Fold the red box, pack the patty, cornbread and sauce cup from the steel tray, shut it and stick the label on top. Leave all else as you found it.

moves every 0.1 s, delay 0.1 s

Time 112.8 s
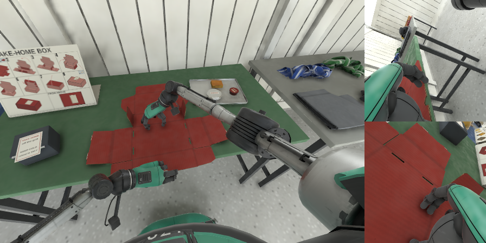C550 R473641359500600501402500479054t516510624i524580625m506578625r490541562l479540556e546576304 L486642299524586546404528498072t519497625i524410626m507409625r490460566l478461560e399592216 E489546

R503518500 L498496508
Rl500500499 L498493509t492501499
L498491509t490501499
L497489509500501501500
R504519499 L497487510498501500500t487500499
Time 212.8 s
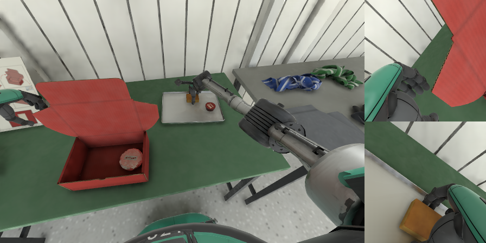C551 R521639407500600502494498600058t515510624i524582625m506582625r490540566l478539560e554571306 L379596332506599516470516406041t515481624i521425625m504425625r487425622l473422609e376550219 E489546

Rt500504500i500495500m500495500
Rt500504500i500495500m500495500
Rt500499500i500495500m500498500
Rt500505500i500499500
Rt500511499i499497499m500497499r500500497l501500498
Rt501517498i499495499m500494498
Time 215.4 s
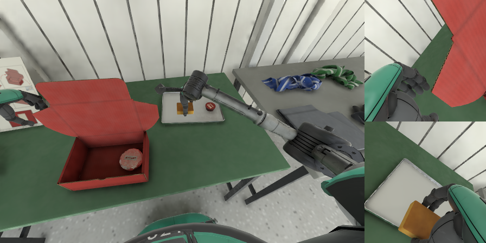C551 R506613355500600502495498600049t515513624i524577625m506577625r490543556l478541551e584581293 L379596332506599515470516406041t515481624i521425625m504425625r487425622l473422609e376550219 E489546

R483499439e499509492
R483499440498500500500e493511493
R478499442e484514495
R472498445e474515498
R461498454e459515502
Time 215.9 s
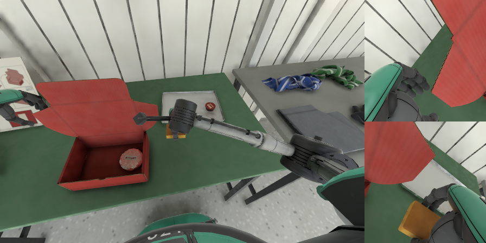C551 R495612325499600501495499600049t515513624i524577625m506577625r490543556l478541551e579587290 L379596332506599515470516406041t515481624i521425625m504425625r487425622l473422609e376550219 E489546

R451498465e447512504
R443498479e440507505
R440498489e438500504
R438498496e439495502
R438498498e441491499
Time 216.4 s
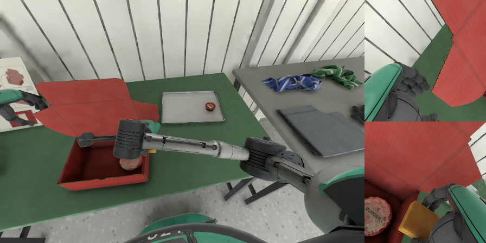C551 R470612314500600500495500600049t515513624i524577625m506577625r490543556l478541551e556590292 L379596332505599515470516406041t515481624i521425625m504425625r487425622l473422609e376550219 E489546

R437498499e444481503
R438500499501500501500e447468510
R441504499e451461510
R447511500e456463503
R463524500e469474499
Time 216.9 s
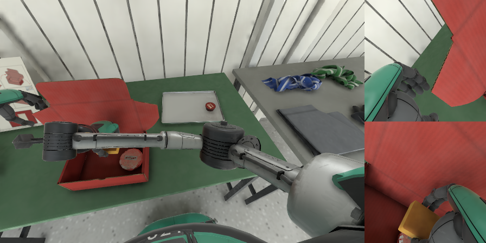C551 R436613314501600501495499600049t515513624i524577625m506577625r490543556l478541551e522574294 L379596332505599515470516406041t515481624i521425625m504425625r487425622l473422609e376550219 E489546

R480537500e484492494
R493544501500500501500e494507491
R498543501e499516488
R501535500e501515489
R501525500
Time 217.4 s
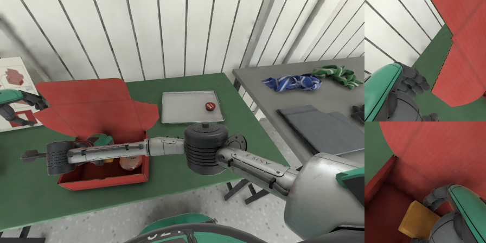C551 R431633314500600501495499600049t515513624i524577625m506577625r490543556l478541551e517576289 L379596332506599515470516406041t515481624i521425625m504425625r487425622l473422609e376550219 E489546

R500518500
R500516500t501511499i500494499m500494499
R500510499t500504500i500498500m500498500
Rt500499500i500501500m500501500
Rt500499500m500501500
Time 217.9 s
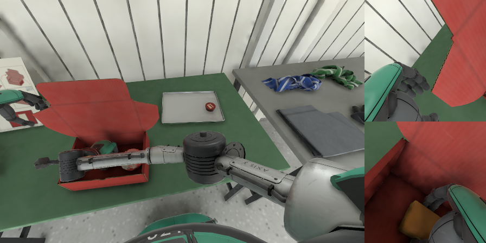C551 R430640314500600501495499600052t515511624i524579625m506579625r490543556l478541551e516578287 L379596332506599516470516406041t515481624i521425625m504425625r487425622l473422609e376550219 E489546

Rt500499500i500502500m500502500
Rt500498500i500502500m500502500
Rt500495500i500507500m500506500r500499501l500499501
Rm500506500r500499502
Rt500498500r500498506l500499504
Rr500499504
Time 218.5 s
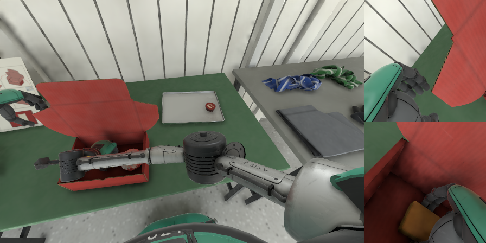C551 R430640314500600501495499600063t515507624i524585625m506585625r490542557l478541552e517578287 L379596332506599516470516406041t515481624i521425625m504425625r487425622l473422609e376550219 E489546

Rl501499506
Rr500498503
Rr500498503l501499504
Rr500499503
Rr500500502
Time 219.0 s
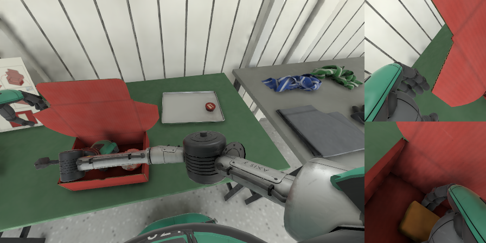C551 R430640314500600501495499600064t515507624i524586625m506586625r490539563l478539558e517578287 L379596332506599516470516406041t515481624i521425625m504425625r487425622l473422609e376550219 E489546

R501498500
R501485498r500501501
R501469495r500501501
R502452491
R507444490e505480520
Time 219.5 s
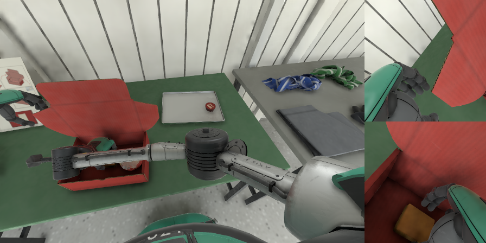C551 R431628312499600502495498600064t515507624i524586625m506586625r490540565l479539559e518576290 L379596332506599516470516406041t515481624i521425625m504425625r487425622l473422609e376550219 E489546

R523449493500499500500e518475530
R542463497e535478535
R558481502499499499500e550490531
R565494504t500498500i500502500m500502500e558500523
R567500505499499499500e563503516
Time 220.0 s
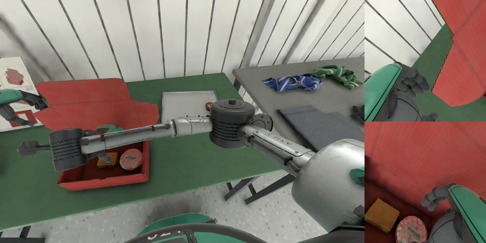C551 R449612311499600502494498600064t515507624i524586625m506586625r490540566l479539559e531568303 L379596332506599516470517406041t515481624i521425625m504425625r487425622l473422609e376550219 E489546

R567500505499499499500e565501510
R567501507e567498505
R566501510499499499500e569494499
R564502517e570490494
R561502525499499499500t500498500i500502500m500503500e568485488
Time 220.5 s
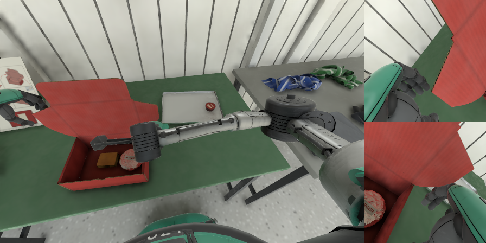C551 R486612316499600501492499600067t515505624i524588625m506588625r490540566l479539559e573567306 L379596332506599516470517406041t515481624i521425625m504425625r487425622l473422609e376550219 E489546

R554503536499499499500e560483485
R547502545499499499500m500502500e550482483
R541503551e539484484
R537502554500499500500e530485486
R536503556e522487489
